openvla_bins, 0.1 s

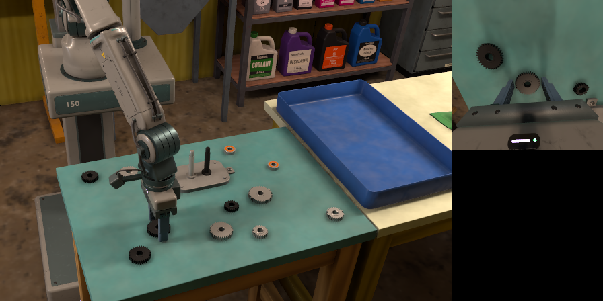R -150 167 1234, -7 81 58, -39 -55 74, 58. Base. Camera 1676, 7 -81 -58

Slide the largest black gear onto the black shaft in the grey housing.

128 129 128 128 128 128 87 128 128 128
